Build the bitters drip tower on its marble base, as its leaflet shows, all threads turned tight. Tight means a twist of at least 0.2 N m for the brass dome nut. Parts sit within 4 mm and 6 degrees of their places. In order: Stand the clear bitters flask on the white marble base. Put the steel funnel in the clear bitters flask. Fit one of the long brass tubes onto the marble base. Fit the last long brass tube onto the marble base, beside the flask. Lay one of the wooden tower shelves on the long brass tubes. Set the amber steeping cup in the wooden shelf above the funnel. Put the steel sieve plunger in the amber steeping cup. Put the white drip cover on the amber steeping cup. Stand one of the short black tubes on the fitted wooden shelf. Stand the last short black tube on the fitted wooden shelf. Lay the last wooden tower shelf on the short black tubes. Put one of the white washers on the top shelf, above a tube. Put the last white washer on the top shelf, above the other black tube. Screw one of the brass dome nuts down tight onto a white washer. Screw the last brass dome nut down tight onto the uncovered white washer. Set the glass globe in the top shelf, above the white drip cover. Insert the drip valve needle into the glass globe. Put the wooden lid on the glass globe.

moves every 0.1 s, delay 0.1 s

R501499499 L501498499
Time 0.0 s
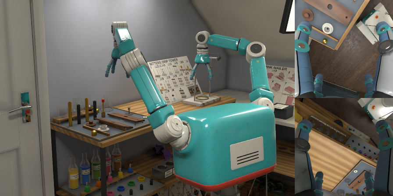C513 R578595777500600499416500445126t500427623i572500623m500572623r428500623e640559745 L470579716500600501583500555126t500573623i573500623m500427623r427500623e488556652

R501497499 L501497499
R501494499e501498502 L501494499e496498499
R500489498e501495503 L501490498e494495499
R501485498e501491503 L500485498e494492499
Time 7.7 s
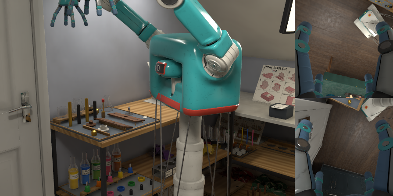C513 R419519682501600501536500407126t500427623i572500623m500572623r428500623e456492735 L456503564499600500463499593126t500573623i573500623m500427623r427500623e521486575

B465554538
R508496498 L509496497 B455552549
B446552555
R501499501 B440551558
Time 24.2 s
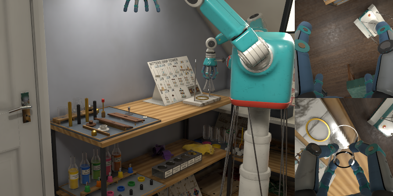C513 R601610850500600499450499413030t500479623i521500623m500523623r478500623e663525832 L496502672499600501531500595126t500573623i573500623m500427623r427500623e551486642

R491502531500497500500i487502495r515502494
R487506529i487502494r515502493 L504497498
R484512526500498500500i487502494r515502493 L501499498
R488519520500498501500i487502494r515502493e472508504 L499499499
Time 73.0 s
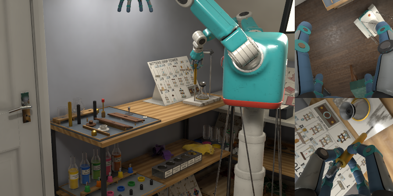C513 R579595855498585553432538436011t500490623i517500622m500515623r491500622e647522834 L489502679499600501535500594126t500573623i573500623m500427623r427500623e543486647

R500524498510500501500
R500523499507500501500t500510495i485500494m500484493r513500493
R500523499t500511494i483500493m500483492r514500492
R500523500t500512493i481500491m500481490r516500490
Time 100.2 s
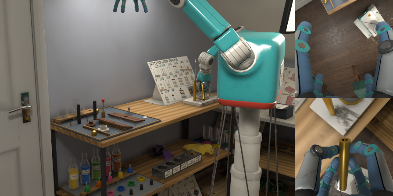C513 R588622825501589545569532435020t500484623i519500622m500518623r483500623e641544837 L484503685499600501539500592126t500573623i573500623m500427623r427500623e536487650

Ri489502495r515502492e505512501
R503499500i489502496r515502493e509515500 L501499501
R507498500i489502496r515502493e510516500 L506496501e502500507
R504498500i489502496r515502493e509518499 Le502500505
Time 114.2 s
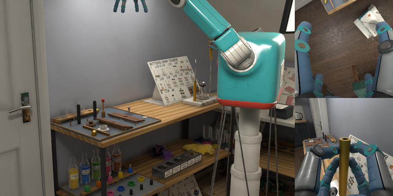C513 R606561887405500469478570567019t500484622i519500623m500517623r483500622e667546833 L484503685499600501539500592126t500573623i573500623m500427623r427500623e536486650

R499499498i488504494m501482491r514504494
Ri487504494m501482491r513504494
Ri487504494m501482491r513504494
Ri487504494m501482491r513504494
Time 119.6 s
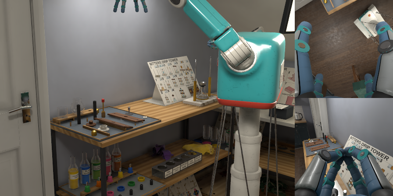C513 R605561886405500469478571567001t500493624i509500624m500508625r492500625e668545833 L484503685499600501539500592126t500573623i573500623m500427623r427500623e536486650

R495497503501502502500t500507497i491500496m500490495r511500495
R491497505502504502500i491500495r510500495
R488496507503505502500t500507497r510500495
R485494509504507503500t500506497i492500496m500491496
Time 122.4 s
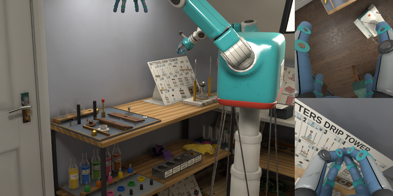C513 R556575887441566546572519566000t500493623i508500624m500507624r493500624e654533835 L484503685499600501539500592126t500573623i573500623m500427623r427500623e536486650

R502506446492485477500e486496501
R505503446492483478500m500494496e488495500
R508499449493482480500
R510496452494481481500r506500496
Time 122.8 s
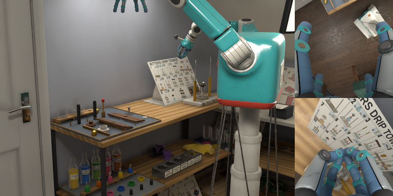C513 R556579863459588526560504580000t500493623i508500624m500507624r493500624e649531835 L484503685499600501539500592126t500573623i573500623m500427623r427500623e536487650

R512494456494481482500t500504497
R513492460495482484500
R514491465496484485500e490494499
R514491471496485487500i494500497e491494499
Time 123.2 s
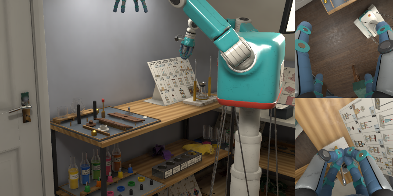C513 R561578843479597509536499593000t500493623i508500624m500507624r493500624e644530835 L484503685499600501539500592126t500573623i573500623m500427623r427500623e536487650

R512491476497487489500e493495499
R511492481497489491500e494496499
R510493486498491493500
R507495490499494495500
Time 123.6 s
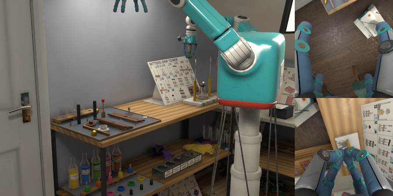C513 R566574832495600502516499599000t500493623i508500624m500507623r493500624e641527835 L484503685499600501539500592126t500573623i573500623m500427623r427500623e536487650

R504496494499497497500
R502497497t500503498r506500497
hold
R501499500
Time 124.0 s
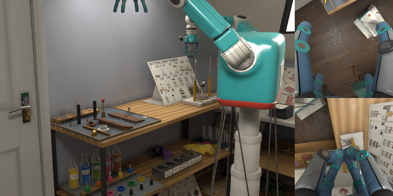C513 R568573829500600500510500600000t500493623i508500624m500507623r493500624e640527835 L484503685499600501539500592126t500573623i573500623m500427623r427500623e536487650

Rm500494497
hold
R499501498
R495505495i495500497m500495497r505500497
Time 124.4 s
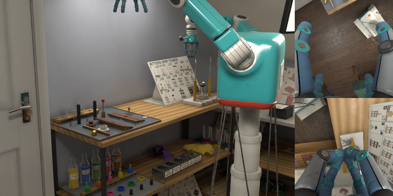C513 R568573829500600500510500599000t500493623i508500624m500507624r493500624e640527835 L484503685499600501539500592126t500573623i573500623m500427623r427500623e536487650

R489512491t500492502i506500501m500506501r494500502
R484518487500499501500t500464506i534500505m500536506r464500506
R478523482499499501500t500442502i556500502m500558502r442500502
R474527479499500501500i555500498m500556498r444500498
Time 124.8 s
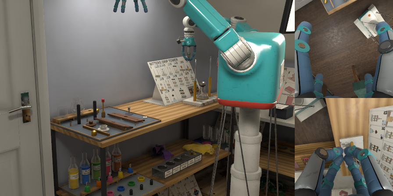C513 R564578826500600500510500600018t500483625i515500626m500514626r485500626e635529835 L484503685499600501539500592126t500573623i573500623m500427623r427500623e536487650

R472529478t500468494i536500494r464500494
R473530478499500501500m500516495
R475527480t500495498i505500497m500505497r495500497
R479522483r499500498
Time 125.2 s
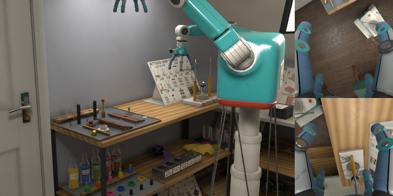C513 R551591817499600498509502600122t500432624i567500624m500568625r432500625e622536834 L484503685499600501539500592126t500573623i573500623m500427623r427500623e536487650

R486516487500500501500t500501500
R491510492r501500500
R496504496r501500500
Rm500499500
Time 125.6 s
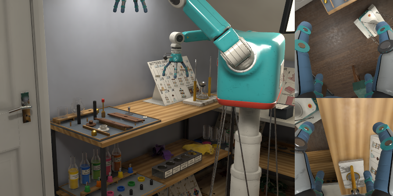C513 R544599811498600498509502600123t500431623i568500623m500568623r431500623e614541832 L484503685499600501539500592126t500573623i573500623m500427623r427500623e536487650

hold
Rt500501500
hold
hold
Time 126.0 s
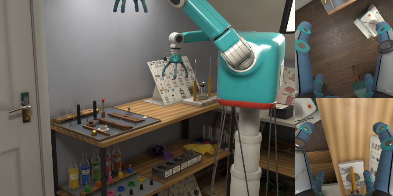C513 R544600811498600498509502600122t500432623i568500623m500567623r432500624e614541832 L484503685499600501539500592126t500573623i573500623m500427623r427500623e536487650

hold
R501498500
hold
hold
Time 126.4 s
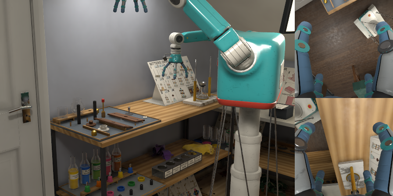C513 R544600811498600498509502600121t500433623i568500623m500567623r432500624e614541832 L484503685499600501539500592126t500573623i573500623m500427623r427500623e536487650

hold
B507500506
R501498499 B521500519
R497500500499500500500 B535501536
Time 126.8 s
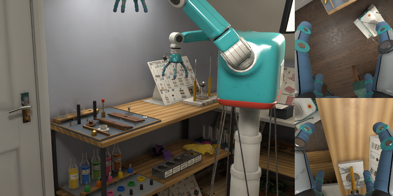C513 R543599811498600498509502600121t500433623i568500623m500567623r432500624e613541833 L484503685499600501539500592126t500573623i573500623m500427623r427500623e535487651

L493502501 B544503552
L494502498 B545503556
B539504548
B526505525
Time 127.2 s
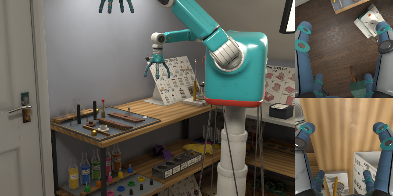C513 R513600809498600497498503600121t500433623i568500623m500567623r432500624e581541838 L467504677500600501528500596126t500573623i573500623m500427623r427500623e524486648

hold
R506497501 L507497501
hold
L500499500
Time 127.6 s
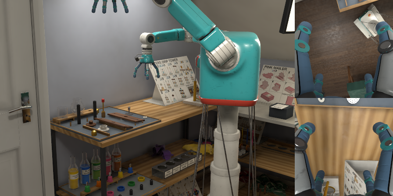C513 R503600807498600497494503600121t500433623i568500623m500567623r432500624e569541839 L464503673499600501524500597126t500573623i573500623m500427623r427500623e521486646

hold
hold
hold
hold
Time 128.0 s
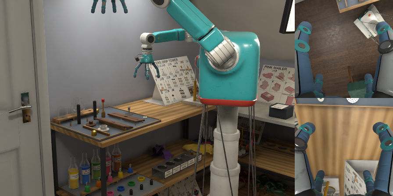C513 R503600807498600497494503600121t500433623i568500623m500567623r432500624e570541839 L462503674499600501524500597126t500573623i573500623m500427623r427500623e520487647

hold
hold
R496502497 B500500500
R493506491 L503497500
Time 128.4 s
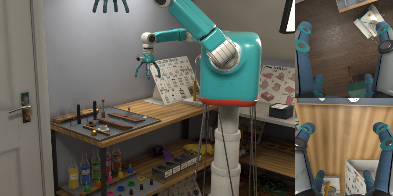C513 R504600807498600497494503600121t500433623i568500623m500567623r432500624e570541839 L463503673499600501524500597126t500573623i573500623m500427623r427500623e521487647

R486512483
R477519477499500501500
R470525472
R468527470499500501500
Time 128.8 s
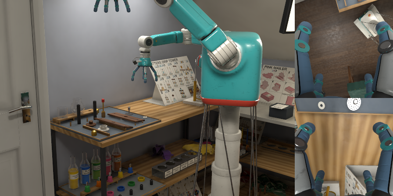C513 R498605801498600496494504600121t500433623i568500623m500567623r432500624e563545835 L464503673499600501524500597126t500573623i573500623m500427623r427500623e521486647

R469527468 L502498499
R469526468499500501500
R468527469499500502500
R469527470499500502500
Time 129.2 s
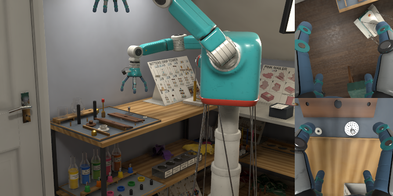C513 R483618788497600495494505600121t500433623i568500623m500567623r432500624e549554821 L464503673499600501524500597126t500573623i573500623m500427623r427500623e521487647

R473528473
R478529478499499501500
R485532484
R490533489499500501500
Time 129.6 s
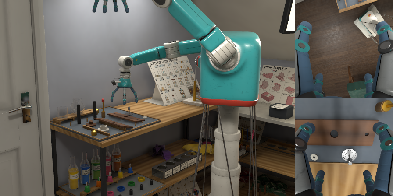C513 R470631776496600493493506600121t500433623i568500623m500567623r432500624e539562804 L463503673499600501524500597126t500573623i573500623m500427623r427500623e521487647

R494526493
R498516497
R500507499
R501501500
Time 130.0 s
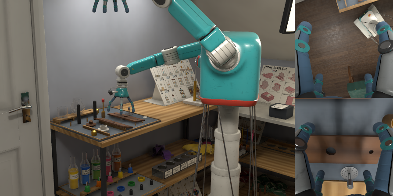C513 R467642773495600492493507600121t500433623i568500623m500567623r432500624e536569795 L463503673499600501524500597126t500573623i573500623m500427623r427500623e520487647

hold
hold
R501499500
R502500501
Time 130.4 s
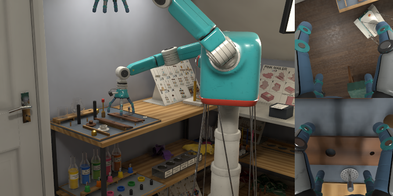C513 R467643773495600492493507600121t500433623i568500623m500567623r432500624e536569795 L463503673499600501524500597126t500573623i573500623m500427623r427500623e520487647

R502501502500500501500
R502502503
R502502503500501501500
R503502502
